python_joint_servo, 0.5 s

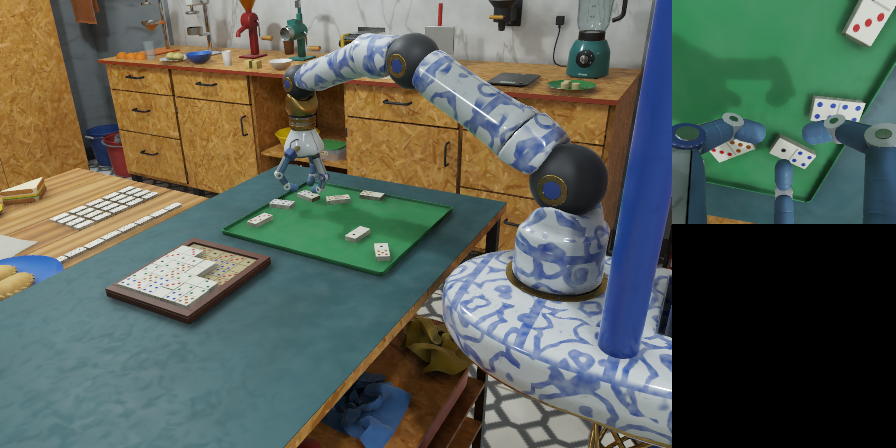R joints 12 57 -2 52 3 71 -2, 662 -135 43, 0 2 -100, 98 -22 -1, 38, tips 0 -27 133, 23 14 132, -24 13 132. Torso joints 512. Base. Camera -110 892 546, 51 -75 -42, -84 -54 -5
arm.servo_j([0.212, 0.991, -0.033, 0.914, 0.047, 1.245, -0.028])
arm.gripper.move(0.038)
arm.move_thumb(0.000, -0.027, 0.133)
arm.move_index(0.023, 0.014, 0.132)
arm.move_middle(-0.024, 0.013, 0.132)
torso.move(0.512)
base.move(0.000, 0.000, 0.000)

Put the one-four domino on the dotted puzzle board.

arm.servo_j([0.250, 1.067, -0.045, 0.802, 0.041, 1.280, -0.049])
arm.move_middle(-0.023, 0.013, 0.133)
